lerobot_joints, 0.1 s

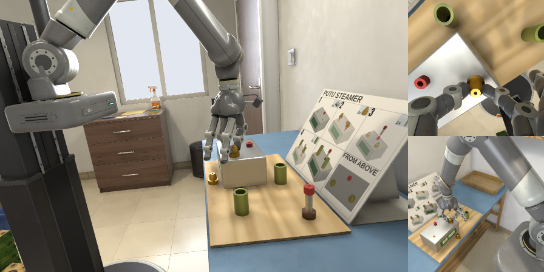R joints -19 40 -18 109 10 40 99, 576 43 939, 0 0 -100, -52 -85 0, 18, tips 0 -22 175, 30 95 176, 0 19 177, -30 95 176. Torso joints 860. Base. Camera 612 -682 1179, -16 95 -26, 98 14 -11
{"j1.pos": -19.5, "j2.pos": 39.9, "j3.pos": -18.0, "j4.pos": 108.6, "j5.pos": 9.9, "j6.pos": 40.3, "j7.pos": 99.5, "grip.pos": 12, "thumb_x.pos": 0.0, "thumb_y.pos": -22.2, "thumb_z.pos": 175.4, "index_x.pos": 30.3, "index_y.pos": 95.0, "index_z.pos": 176.1, "middle_x.pos": 0.0, "middle_y.pos": 18.8, "middle_z.pos": 177.4, "ring_x.pos": -30.3, "ring_y.pos": 94.9, "ring_z.pos": 176.5, "t1.pos": 859.7, "forward.pos": 0.0, "left.pos": 0.0, "turn_left.pos": 0.0}

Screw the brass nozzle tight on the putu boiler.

{"j1.pos": -24.3, "j2.pos": 40.8, "j3.pos": -23.9, "j4.pos": 108.8, "j5.pos": 15.9, "j6.pos": 41.9, "j7.pos": 121.0, "grip.pos": 2, "thumb_x.pos": 0.0, "thumb_y.pos": 4.7, "thumb_z.pos": 162.9, "index_x.pos": 30.3, "index_y.pos": 95.1, "index_z.pos": 176.1, "middle_x.pos": 0.0, "middle_y.pos": -21.1, "middle_z.pos": 155.5, "ring_x.pos": -30.3, "ring_y.pos": 95.7, "ring_z.pos": 175.8, "t1.pos": 859.0, "forward.pos": 0.0, "left.pos": 0.0, "turn_left.pos": 0.0}
